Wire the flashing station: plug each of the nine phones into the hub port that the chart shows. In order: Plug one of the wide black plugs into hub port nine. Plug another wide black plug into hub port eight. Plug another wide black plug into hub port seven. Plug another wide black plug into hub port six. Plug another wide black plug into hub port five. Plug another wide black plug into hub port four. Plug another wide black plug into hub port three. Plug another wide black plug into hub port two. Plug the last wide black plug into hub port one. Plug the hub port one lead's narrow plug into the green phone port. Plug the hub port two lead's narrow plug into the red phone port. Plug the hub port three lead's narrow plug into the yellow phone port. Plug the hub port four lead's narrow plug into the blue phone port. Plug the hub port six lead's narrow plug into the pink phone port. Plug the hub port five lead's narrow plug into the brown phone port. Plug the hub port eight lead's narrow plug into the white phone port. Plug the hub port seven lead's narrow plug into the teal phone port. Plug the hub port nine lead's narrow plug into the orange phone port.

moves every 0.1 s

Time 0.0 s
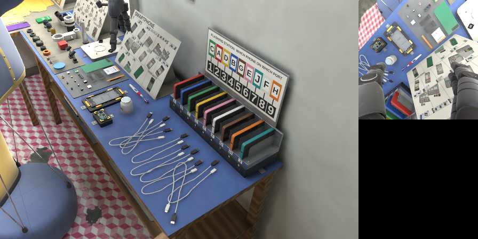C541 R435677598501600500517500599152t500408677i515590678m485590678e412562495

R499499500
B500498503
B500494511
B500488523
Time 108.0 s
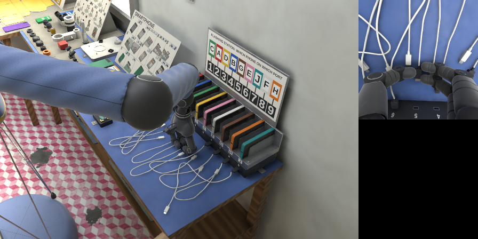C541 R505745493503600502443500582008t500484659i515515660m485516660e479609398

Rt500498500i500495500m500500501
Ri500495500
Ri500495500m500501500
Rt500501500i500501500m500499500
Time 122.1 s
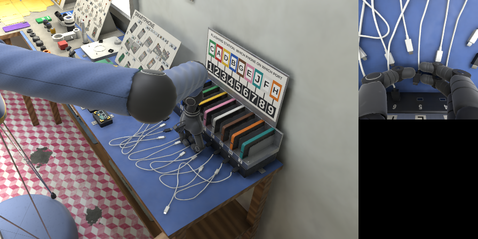C541 R514747497503600502446500584009t500482658i515511660m485516660e481610404

Ri500496501
Rt500503499i500499499m500497498
Rt500507497i500498498m500494497
Rt500510496i500496497m500492497
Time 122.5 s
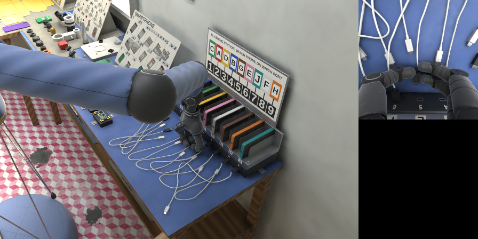C541 R514747497502600502446500584006t500483658i515508659m485515660e481610404

hold
Rm500492497
Ri500495498
Rt500508496
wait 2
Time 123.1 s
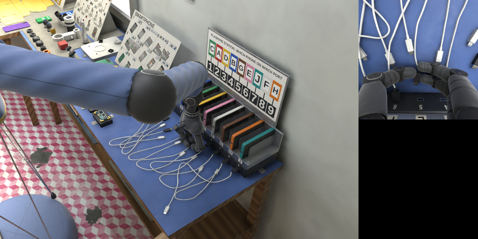C541 R514747497503600502446500584004t500484658i515507659m485515660e481610404

R499489501
R499479501500498499500
R499481502499493498500
R499489502499488498500
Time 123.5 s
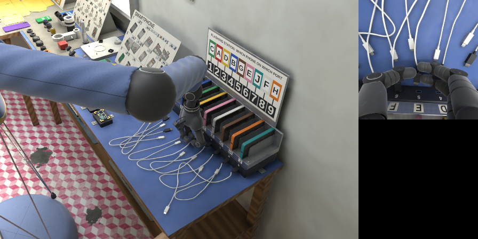C541 R514741498504600502441501581004t500484658i515507659m485515660e481607403

R500497504499486498500e502495506
R500500503499488499500
R499500502499493499500
hold
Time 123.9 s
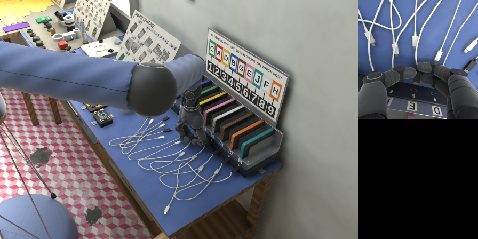C541 R514741498506600501430503571004t500484658i515507659m485515660e481606405

hold
R503497504500501500500
R507497508500503500500
R508498509
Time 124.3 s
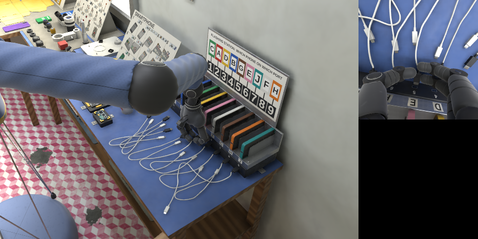C541 R516741500506600501431503573004t500484658i515507659m485515660e482606407

R507499506
R505500503
R503501502501500500500t500509495m500490496
hold
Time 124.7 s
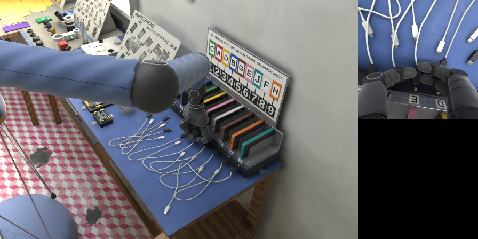C541 R519742502505600502432502573004t500484658i515507659m485515660e482606409

R499499501500500500500
hold
hold
Rt500511494i500494497m500489495
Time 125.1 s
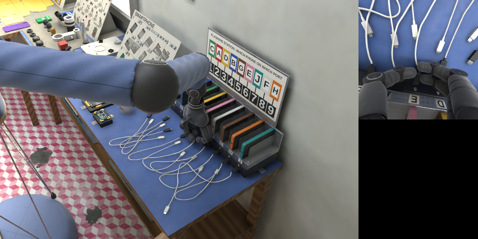C541 R519742502505600502432502573004t500484658i515507659m485515661e482606409

R500499501t500515491i500490494m500485492
R501499501
R502498502t500516490i500490494m500484492
R502498502
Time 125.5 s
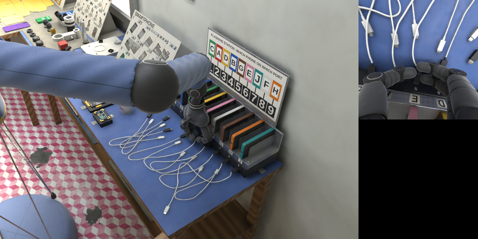C541 R519742502505600502432502573003t500485659i515505658m485515661e482606410

R502499503
R503499504
R504498505
R504498505
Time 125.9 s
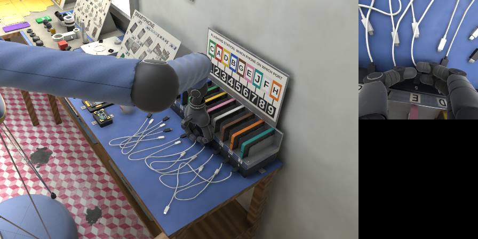C541 R520742502505600502432502573002t500485659i515505659m485515661e483607410

R505498505
R505498505
hold
hold
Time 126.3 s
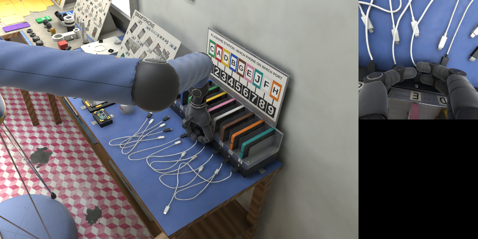C541 R521742503505600502432502573002t500485659i515505659m485515661e483607411

R500498502
R499498501t500511493i500497497m500488494
Rt500502498i500507500m500497497
R499498501t500495500i500513501m500503499
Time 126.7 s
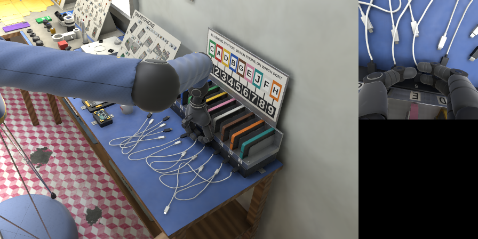C541 R521742503505600502432502573004t500485659i515507659m485515661e483607411

Rt500494501i500513501m500504499
Rt500494501i500510501m500504500
Rt500497500i500504501m500502500
hold
hold
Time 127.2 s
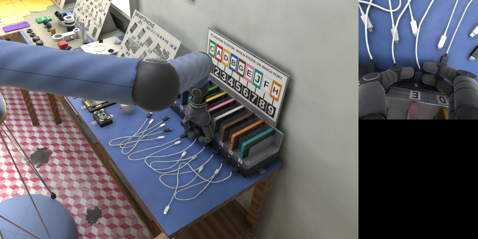C541 R521742503505600502432502573018t500479658i515520660m485519660e483607411

Rt500501500
R495494500t500499500i500501500m500501500
R489485500500501500500
R480483505501504500500
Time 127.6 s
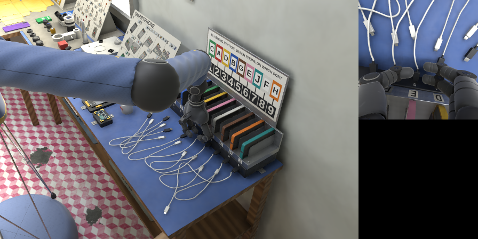C541 R518738503505600502433502574019t500478658i515520660m485520660e482606410

R469491515501507501500e501499502
R466498519501508501500e503502508
R473500517501506501500e502503508
R482500511501504501500
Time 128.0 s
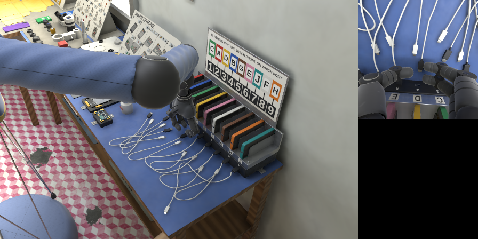C541 R506738510505600503440500580020t500478658i515520660m485520660e483605411

hold
hold
hold
hold
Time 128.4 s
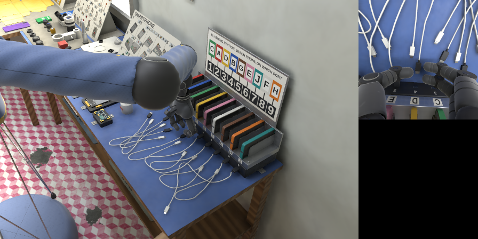C541 R505738510504600503441500581020t500478658i515520660m485520660e483606411

R494509498499503501500
R490518496499505501500
R491519497499504501500
R496514499
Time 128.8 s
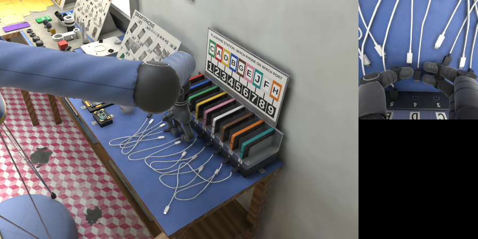C541 R503745509503600502445500584020t500478658i515520660m485520660e483609412

R499509500
R499504500
R499500500
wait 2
Rt500505500i500496500m500495500
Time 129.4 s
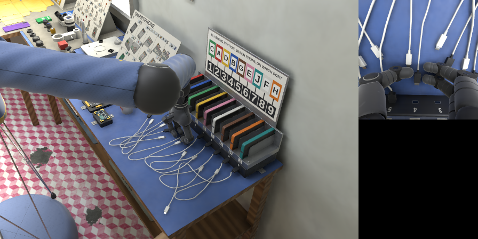C541 R503747509503600502445500584019t500478658i515520660m485520660e483611413

hold
Ri500496500m500495500
Rt500503501i500496501m500495500
Rt500498501i500496501m500501500
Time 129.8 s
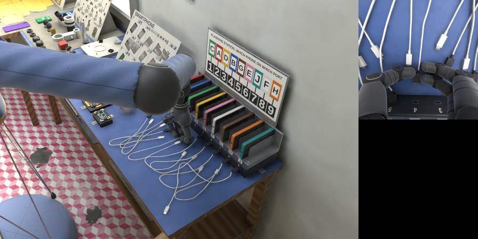C541 R503747509503600502445500584010t500483658i515516660m485516660e483611413

Ri500496501m500501500
Ri500495500
Ri500495500
Rt500499500i500495500
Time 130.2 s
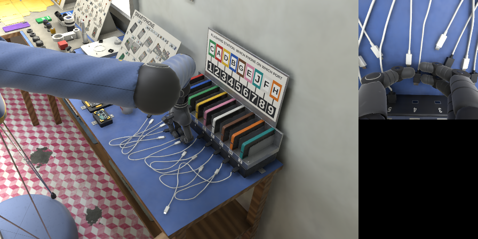C541 R503747509503600502445500584009t500481658i515510660m485517660e483611413

Rt500502499i500500499m500498499
Rt500506498i500498499m500495498
Rt500509497i500497498m500493497
Rt500508497i500495498m500493497
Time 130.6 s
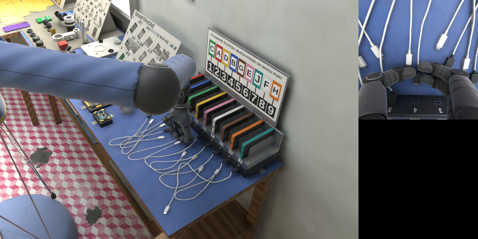C541 R503747509503600502445500584006t500484658i515508659m485516660e483611413

Rt500508497m500492497
Rt500508496i500495498
hold
Rm500491497
Rt500508496
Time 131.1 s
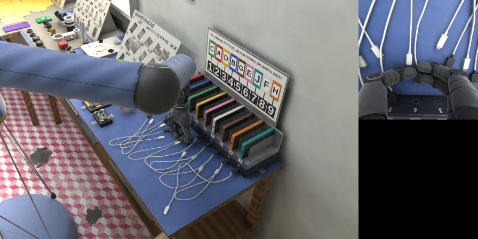C541 R503747509503600502445500584004t500484658i515506659m485516660e483611413

hold
R499494501500499500500
R501483501
R503480501500496499500
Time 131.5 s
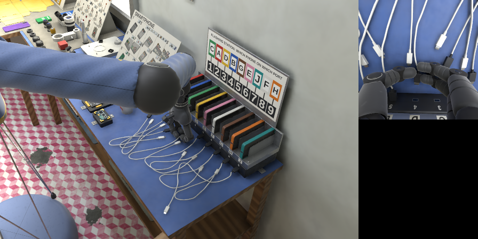C541 R503744509503600502445500583004t500484659i515506659m485515661e483609412

R504486501499490498500e501490502
R504495501499487498500
R506498502499488498500
R505500501499492499500
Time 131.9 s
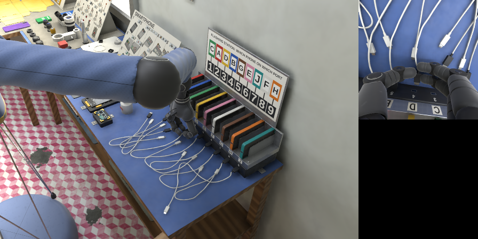C541 R506741509505600502433502574004t500484659i515506659m485515661e483606413

R502499501
hold
hold
R503498504500504500500
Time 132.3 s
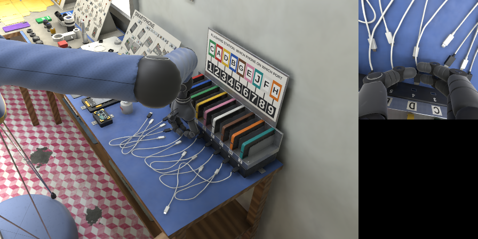C541 R506741510505600501430503572004t500484659i515506659m485515661e483606414

R507497507500508500500
R508498508500507499500
R506499506
R504500504
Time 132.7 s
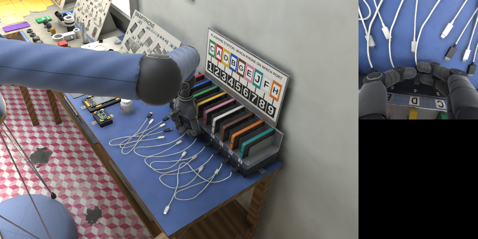C541 R510741512506600501436503577004t500484659i515506659m485515661e484607417

R503500503
hold
R499499501
hold
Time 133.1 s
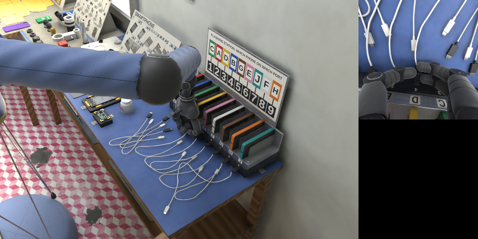C541 R511742513506600501436503577003t500485659i515506658m485515661e484607418

hold
R497498499t500510495i500495498m500489495
R495498498501500499500t500512493i500493497m500488494
R494497496505501495500m500487494
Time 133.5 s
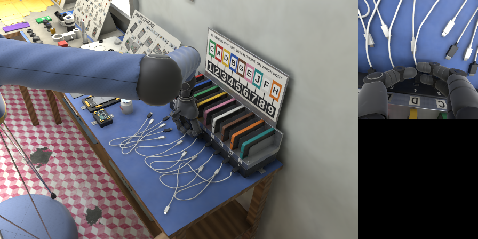C541 R510742513506600501436503577003t500485659i515505658m485516661e484607417

R494496495509501491500t500513492i500493496e492502466
R495496495507501493500
Rm500486493
hold
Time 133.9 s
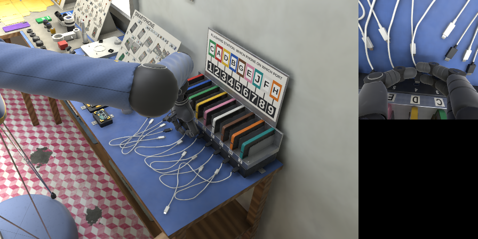C541 R509741512515598510438502578002t500485659i515504658m485516661e482607408

hold
R499498500
hold
hold
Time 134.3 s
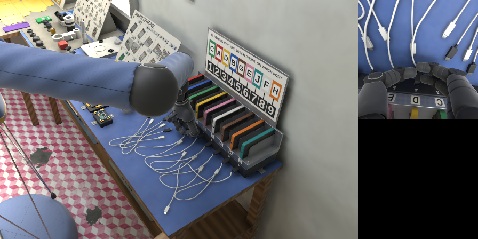C541 R509741512515598510438502578002t500485659i515504658m485516661e482607407

hold
R499498500
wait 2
R501496502499502500500
R503494504498504501500
